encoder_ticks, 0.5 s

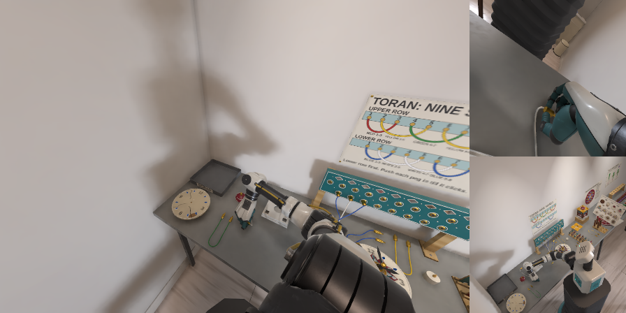R joints 2 48 89 84 -98 -98, 313 -409 21, -2 -1 -100, -18 98 0, 2, tips 19 34 106, 20 56 108, 7 45 63, -11 43 56, -22 41 51. Torso joints 417. Base. Head -45 35. Camera 55 -68 717, 58 -58 -58, -71 -71 0
2069,2595,3060,3005,932,936,2,19,34,106,20,56,108,7,45,63,-11,43,56,-22,41,51,417,0,0,2048,1537,2446

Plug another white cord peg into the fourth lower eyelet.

2081,2558,3018,2963,929,895,0,21,42,103,21,48,103,7,44,63,-11,44,55,-21,41,52,417,0,0,2048,1537,2446
